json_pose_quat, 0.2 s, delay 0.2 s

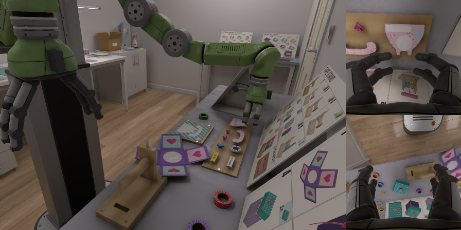R 397 -230 1007, 0 0 -100, 0 100 0, 126, tips 18 -74 147, 18 74 147, -18 74 147, -18 -74 147. L 582 391 834, -1 0 -100, -18 98 0, 44, tips 18 30 131, 18 -30 131, -18 -30 131, -18 30 131. Base. Camera 770 -382 1186, -54 74 -41, 80 60 3
{"right": {"position": [0.397, -0.230, 1.007], "rotation": [0.000, 0.000, -1.000, 0.000], "gripper": 0.126, "thumb": [0.018, -0.074, 0.147], "index": [0.018, 0.074, 0.147], "middle": [-0.018, 0.074, 0.147], "ring": [-0.018, -0.074, 0.147]}, "left": {"position": [0.582, 0.391, 0.834], "rotation": [0.003, 0.092, -0.996, 0.001], "gripper": 0.044, "thumb": [0.018, 0.030, 0.131], "index": [0.018, -0.030, 0.131], "middle": [-0.018, -0.030, 0.131], "ring": [-0.018, 0.030, 0.131]}, "base": [0.000, 0.000, 0.000]}

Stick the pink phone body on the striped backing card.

{"left": {"position": [0.583, 0.392, 0.817], "rotation": [-0.001, 0.088, -0.996, 0.000]}}
